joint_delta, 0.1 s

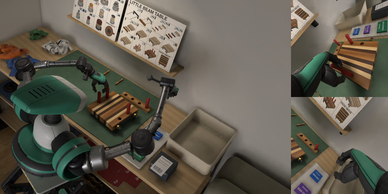R joints 121 32 -90 65 96 -72 10, 658 -134 1140, 0 0 -100, 90 43 0, 26, tips 15 26 125, 24 68 126, 7 67 125, -10 40 66, -21 39 60. L joints 87 79 -64 123 87 -67 15, 471 232 1007, 0 -1 -100, -86 51 0, 31, tips 15 -24 125, 24 -69 126, 6 -70 125, -10 -40 66, -21 -39 60. Torso joints 215. Base. Camera -320 -886 2232, 55 50 -67, 76 -64 14

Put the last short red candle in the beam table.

R500499500498500500499501t500500500i500500500m500501500r500500499l500500500 L527449504483482460547509t500504500i500495500m500495500l501500500 B500500500
